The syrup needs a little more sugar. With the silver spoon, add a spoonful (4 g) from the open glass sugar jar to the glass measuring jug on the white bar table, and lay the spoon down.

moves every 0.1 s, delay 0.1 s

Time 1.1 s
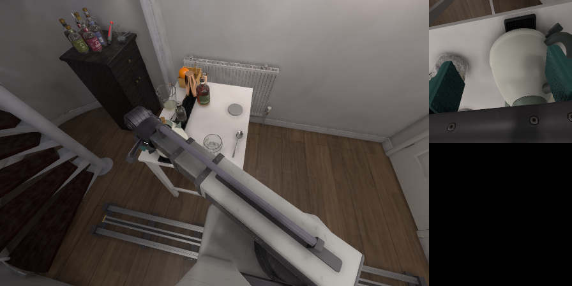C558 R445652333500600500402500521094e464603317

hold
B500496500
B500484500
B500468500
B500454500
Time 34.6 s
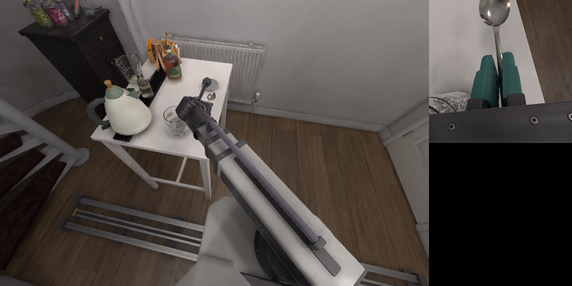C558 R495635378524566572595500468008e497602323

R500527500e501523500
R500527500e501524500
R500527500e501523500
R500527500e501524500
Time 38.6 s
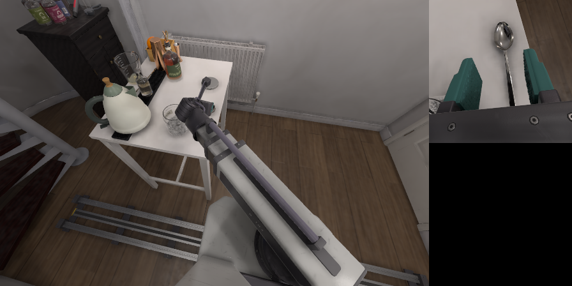C558 R495633378525562574595500468049e497603322

R500473500e501477500
R500476500e501477500
R500481500e501478502
R500488500e501486502
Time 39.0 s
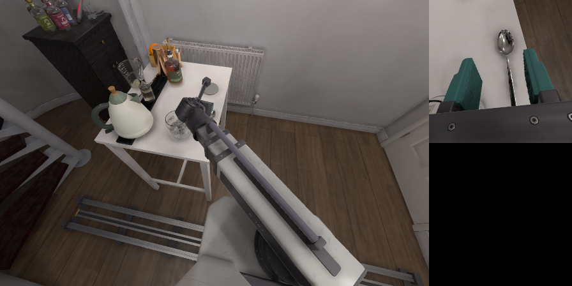C558 R495634378524564573595500468049e497604322

hold
R500500500
hold
hold
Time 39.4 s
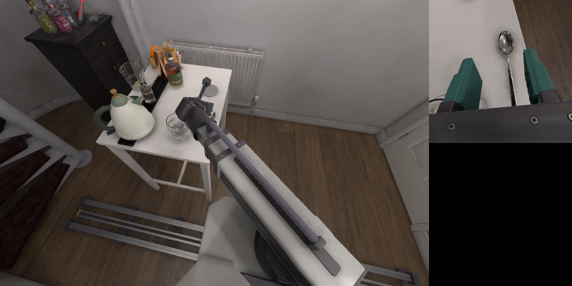C558 R495634378524564573595500468049e497603322

hold
hold
hold
hold
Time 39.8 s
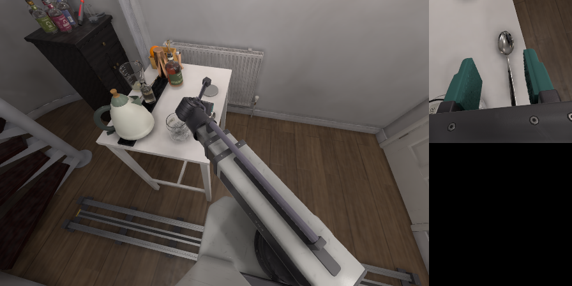C558 R495634378524564573595500468049e497603322

hold
hold
hold
hold
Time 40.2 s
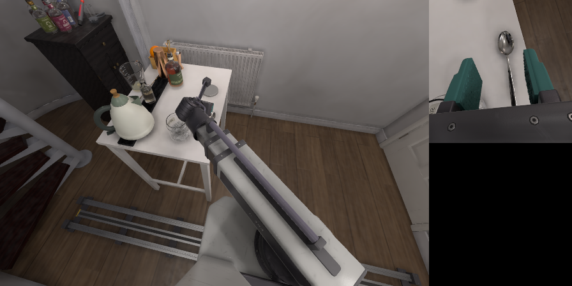C558 R495634378524564573595500468049e497603322

hold
hold
hold
hold
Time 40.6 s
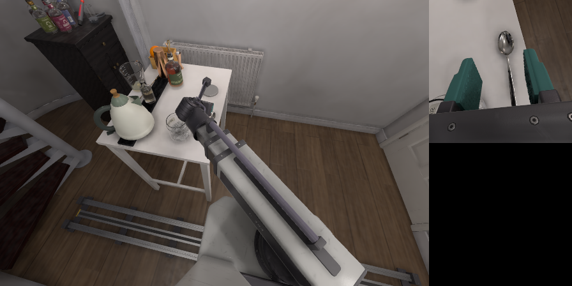C558 R495634378524564573595500468049e497603322

done
